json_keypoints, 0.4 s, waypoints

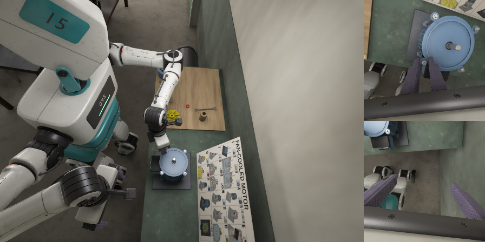R 309 -315 357, 0 0 -100, 0 -100 0, 128. L 402 -58 180, 15 -9 -99, 56 -81 16, 19. Base. Camera 475 -338 1019, -2 47 -88, 97 22 9
{"right": {"points": [308.6, -314.9, 477.2, 308.8, -240.9, 357.2, 308.6, -388.9, 357.2]}, "left": {"points": [384.8, -47.5, 298.5, 413.4, -74.0, 183.3, 391.3, -42.2, 177.2]}, "base": [0.0, 0.0, 0.000]}

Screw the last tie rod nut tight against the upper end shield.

{"right": {"points": [308.6, -315.1, 477.1, 308.8, -241.1, 357.1, 308.6, -389.1, 357.1]}, "left": {"points": [385.3, -47.2, 298.5, 413.0, -66.6, 182.5, 392.1, -49.9, 177.9]}, "base": [0.0, -0.1, 0.000]}
